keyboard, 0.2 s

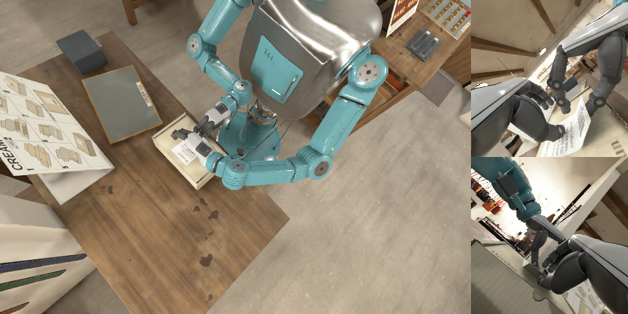R -3 725 333, -54 65 -54, -46 -76 -46, 17, tips 15 30 124, 22 61 125, 5 62 125. L -54 720 308, -51 79 35, 65 62 -45, 45, tips 16 -17 124, 21 -77 126, 5 -77 125. Base. Camera 822, 15 93 34, 99 -16 0

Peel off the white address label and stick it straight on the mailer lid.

R> f1 i5 l5 z2 thumb 0 -1 0 index 0 1 0 L> z12 thumb -1 1 1
